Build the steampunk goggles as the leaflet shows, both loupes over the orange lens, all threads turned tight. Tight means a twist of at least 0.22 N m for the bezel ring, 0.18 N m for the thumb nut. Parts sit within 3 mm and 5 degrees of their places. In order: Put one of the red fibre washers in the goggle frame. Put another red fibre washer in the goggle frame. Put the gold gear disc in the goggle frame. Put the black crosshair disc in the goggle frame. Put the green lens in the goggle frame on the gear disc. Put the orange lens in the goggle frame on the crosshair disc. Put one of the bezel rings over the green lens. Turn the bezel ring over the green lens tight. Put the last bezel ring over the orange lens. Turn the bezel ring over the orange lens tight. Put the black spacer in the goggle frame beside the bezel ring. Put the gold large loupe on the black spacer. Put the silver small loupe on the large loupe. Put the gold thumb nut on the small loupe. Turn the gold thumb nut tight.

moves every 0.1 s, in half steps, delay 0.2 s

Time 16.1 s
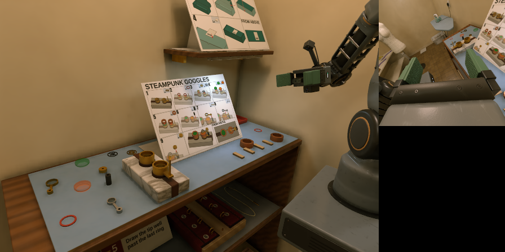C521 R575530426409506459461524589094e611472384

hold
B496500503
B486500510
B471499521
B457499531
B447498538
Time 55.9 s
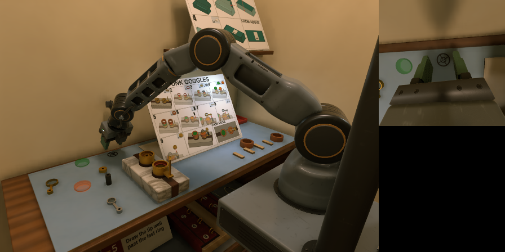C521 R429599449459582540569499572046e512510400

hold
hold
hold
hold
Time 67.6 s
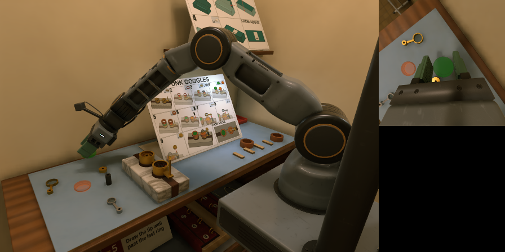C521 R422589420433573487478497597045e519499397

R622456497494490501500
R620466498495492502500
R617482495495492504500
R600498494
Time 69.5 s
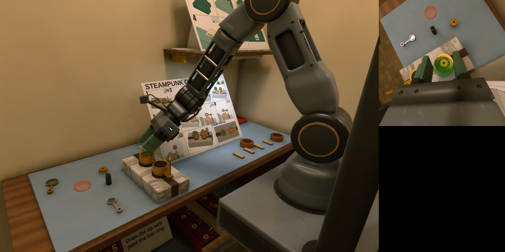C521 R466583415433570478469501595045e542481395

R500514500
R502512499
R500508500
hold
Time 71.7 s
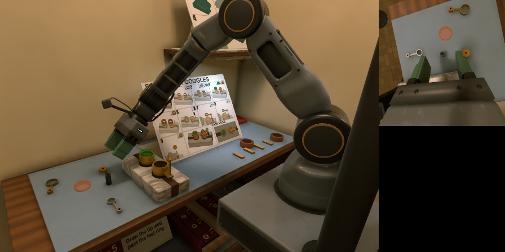C521 R440585402449573455435502576056e521496396

R442538465501472502500
R465538476501482502500
R486534489
R496526495
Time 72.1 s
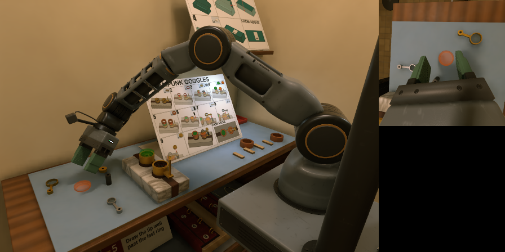C521 R425593394462574444419501558056e510511396

R498516501499500503500
R499508503
R501504502500500500500
hold
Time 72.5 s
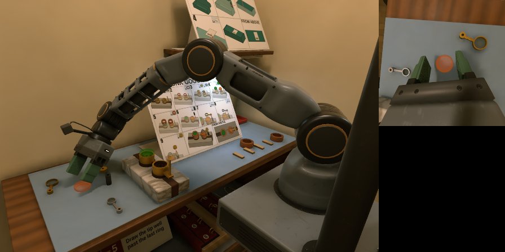C521 R424597393462573443417501556056e508514396

hold
hold
R496510495
R494522492
R495526494
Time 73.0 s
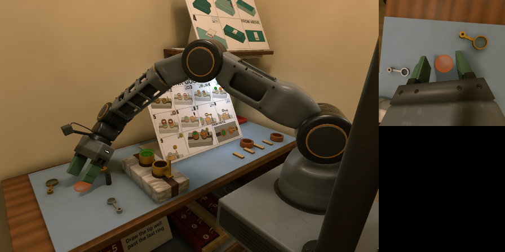C521 R423598393462573443417501556056e508515396

R499520498
R500510500
hold
hold
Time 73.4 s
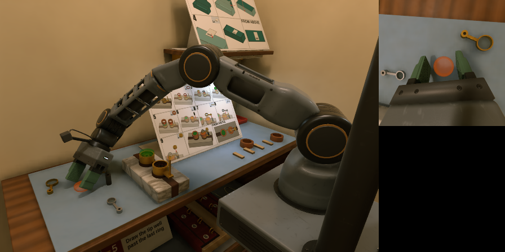C521 R423603392463573443417501556056e506517396

hold
R500500500500500500484
hold
hold
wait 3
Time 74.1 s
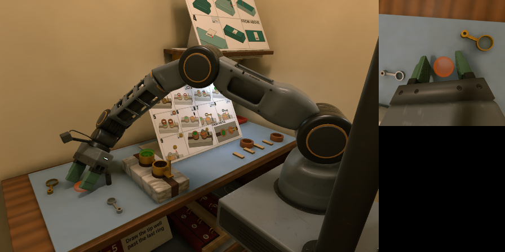C521 R423603392462573443417501556046e506517396

R501492502
R501480502
R510458502500502500500
R527438501499508503500
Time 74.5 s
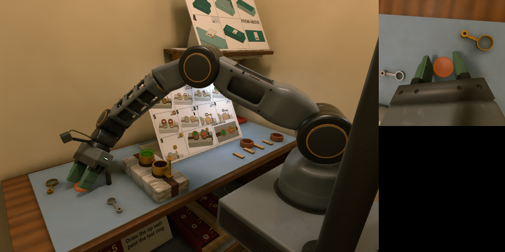C521 R423602392462573443417501556045e507516396

R554428502499516503500
R583430504500522500500
R604438507499522498500
R617452511499522498500
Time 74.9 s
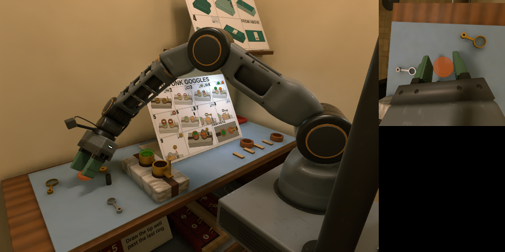C521 R431589392457573447422500563045e517499394

R620464518499522498500
R621470524498522496500
R616472528499522498500
R609476527499520498500
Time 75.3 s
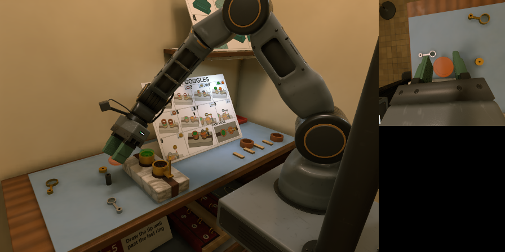C521 R455580395449573454434500575045e537482391

R591488522502518499500
R570502514502514499500
R543514507501510497500
R520520504
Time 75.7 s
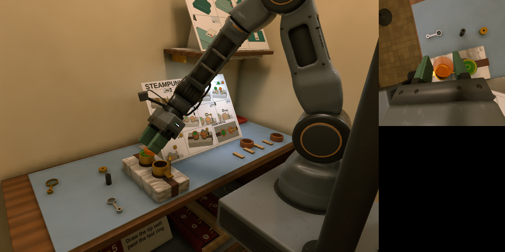C521 R476576399443573463446500584045e552475387

R503520503
R500514500
R500506500
R500502500
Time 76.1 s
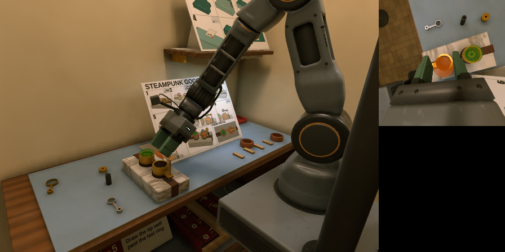C521 R480579400442574464448501585045e551476388

hold
hold
hold
hold
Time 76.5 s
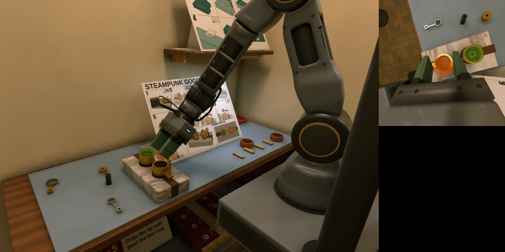C521 R480580400442574464448501585045e550476388

R493508494
R487518491
R490520493
R496516500
R500514500
R500514500
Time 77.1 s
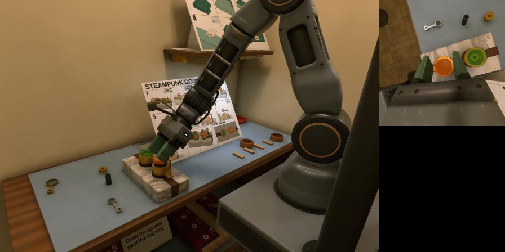C521 R478583399442574464448501585045e547477390

R500512500
R500510500
R500506500
hold
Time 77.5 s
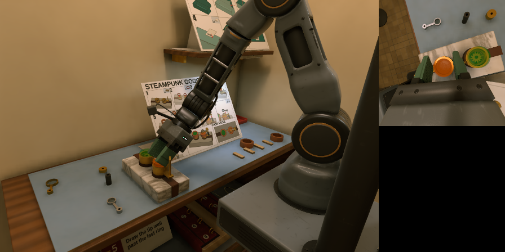C521 R478586399442574464448501585045e545479391

hold
R500502500500500500510
R500502500500500500507
hold
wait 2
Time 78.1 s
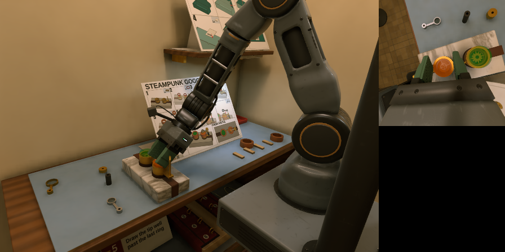C521 R478586399442574464448501585051e545479391

R500498500
R500488500
R500468500
R500448500
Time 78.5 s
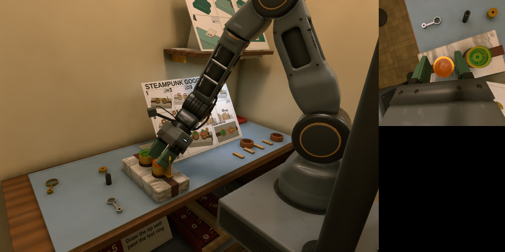C521 R478586399442574464448501585052e545478391

R500434500
R516442517
R546464547504502500500
R572492573508502499500
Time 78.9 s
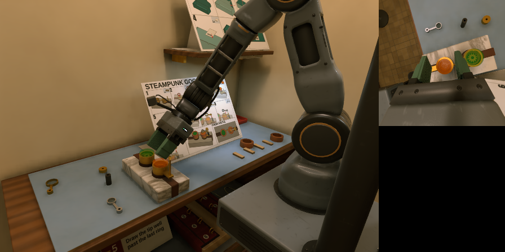C521 R478575399442574464448501585052e554474386

R588512583509502496500
R597524588510500493500
R600528589513500490500
R600530589515500484500
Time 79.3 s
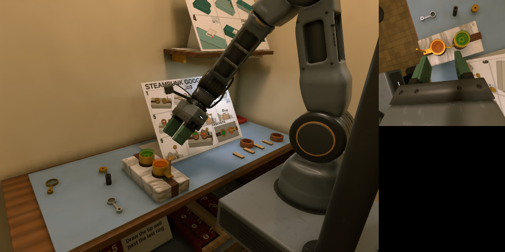C521 R493574413443576469449497586052e561473388

R598530590517500479500
R599532591520500476500
R601534592523500474500
R602534590524500471500
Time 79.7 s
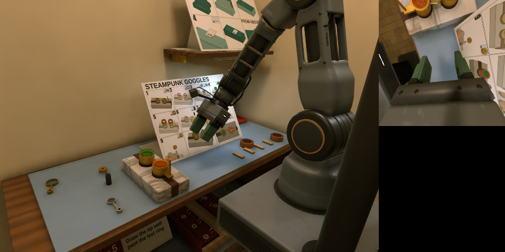C521 R514579431452585477448494585052e564474394

R603534587524498470500
R605532586520496467500
R606530588516496467500
R602528585513496466500
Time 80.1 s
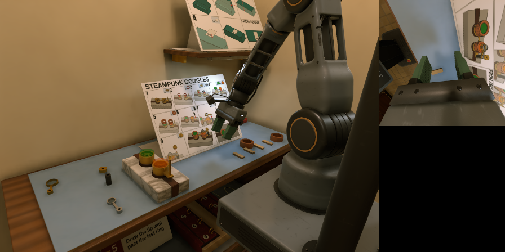C521 R535586449470595491446491584052e566476401

R596526580509496467500
R580526565506496471500
R558530546503496479500
R535532528503498488500
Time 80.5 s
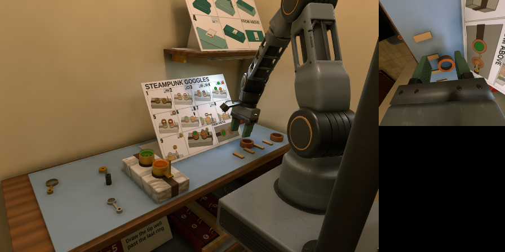C521 R556591466492600497442497581052e568481411

R515528513
R503520503501500497500
R500512500
R499508498
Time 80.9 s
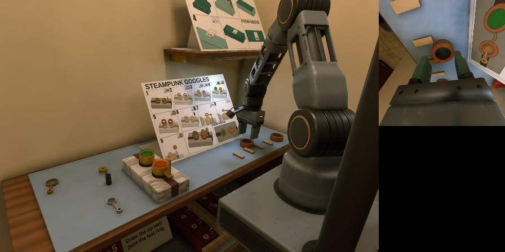C521 R562597471500600499441501581052e569484416

hold
hold
hold
hold
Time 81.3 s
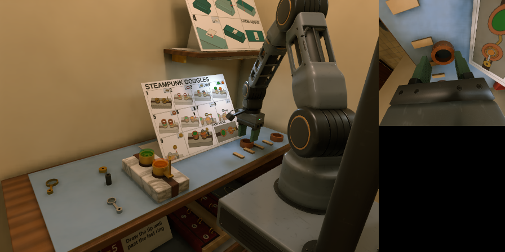C521 R562598471500600499441501581052e568484417

hold
R500500500500500500508
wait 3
R499508503
R498526505
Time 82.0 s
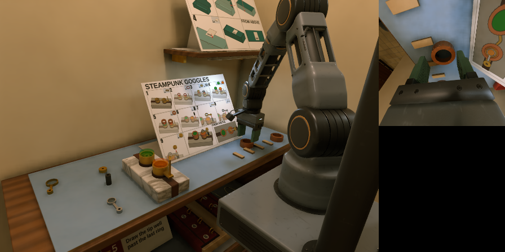C521 R562598471500600499441501581060e568484417

R498536505
R499532503
R500520500
hold
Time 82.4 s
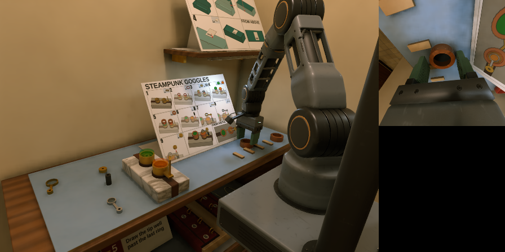C521 R562604471500600499441501581060e568488421

hold
hold
R500476500500500500496
R494454496501498502500
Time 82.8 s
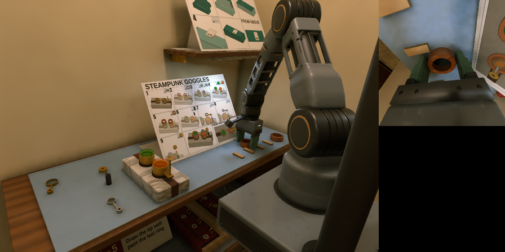C521 R562605471500600499441501581060e568488422

R467446476500490511500
R434454451499480522500
R409466429498472529500
R398472417497468532500
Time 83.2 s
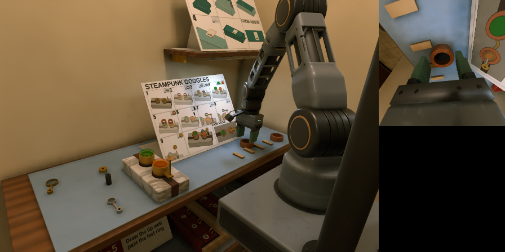C521 R557597468495600499437498578056e567482413

R394476412493466534500
R393474410490464535500
R393472410486462533500
R393470410484460532500
